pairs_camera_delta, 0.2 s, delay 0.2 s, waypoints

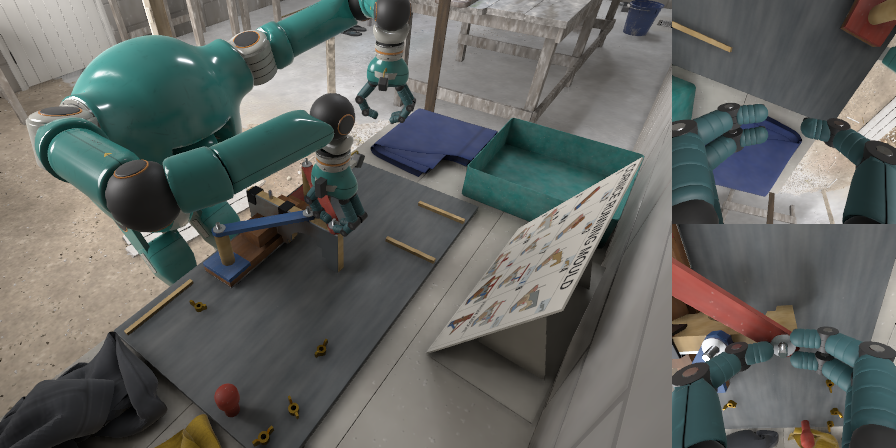R -2 4 820, 1 74 68, 81 39 -44, 14, tips 0 -18 130, 12 13 131, -12 13 131. L 113 -244 981, 1 75 67, -96 -18 21, 28, tips 0 24 129, 12 -22 131, -12 -22 131. Base. Camera 686, -2 -74 -67

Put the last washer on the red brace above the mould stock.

R: position x=+0 y=+0 z=+0 rotation rx=-0.2 ry=+0.0 rz=+0.2 grip=+7 thumb thumb_x=+0 thumb_y=-4 thumb_z=+0 index index_x=+0 index_y=+4 index_z=+0 middle middle_x=+0 middle_y=+4 middle_z=+0 | L: grip=+1 thumb thumb_x=+0 thumb_y=-1 thumb_z=+0 index index_x=+0 index_y=+0 index_z=-1 middle middle_x=+0 middle_y=+1 middle_z=-1 | base forward=+0 left=+0 turn_left=+0.0
